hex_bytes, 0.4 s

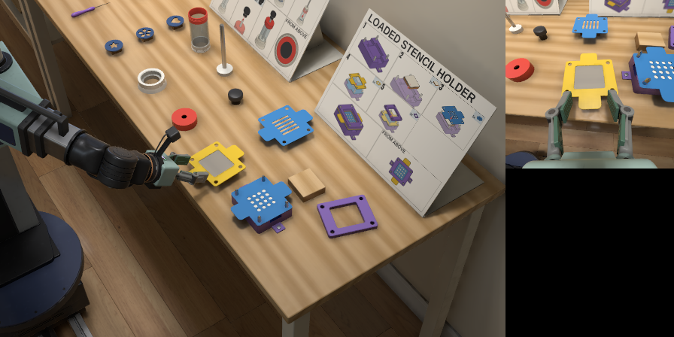R -168 1253 1127, 62 59 51, 64 0 -77, 60. Base. Camera 2088, -2 74 67, 100 2 0

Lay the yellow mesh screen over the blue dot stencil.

7A87FB87F80080080060F800800800
